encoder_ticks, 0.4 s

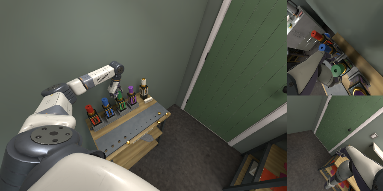R joints -1 142 -33 122 -32 7 163, 427 -456 392, 0 0 -100, 100 0 0, 96, tips 15 -12 123, 21 106 124, 4 106 125, -13 107 122, -28 104 102. L joints 48 64 -47 81 68 -105 164, 501 512 230, 34 -16 -93, 84 -40 37, 39, tips 15 -17 124, 24 -72 126, 6 -71 125, -10 -40 66, -21 -39 59. Torso joints 849. Base. Head 32 44. Camera 119 44 765, 61 38 -69, 53 -85 0
2032,3660,1668,3438,1679,2127,3906,96,15,-12,123,21,106,124,4,106,125,-13,107,122,-28,104,102,2588,2778,1516,2970,2826,849,3917,39,15,-17,124,24,-72,126,6,-71,125,-10,-40,66,-21,-39,59,849,0,0,2048,2412,2549

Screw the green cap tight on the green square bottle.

2032,3660,1669,3438,1679,2127,3906,96,15,-12,123,21,106,124,4,106,125,-13,107,122,-28,104,102,2589,2788,1507,2982,2811,863,3822,21,17,-36,120,23,-61,124,6,-62,123,-10,-40,63,-20,-39,56,849,0,0,2048,2412,2549
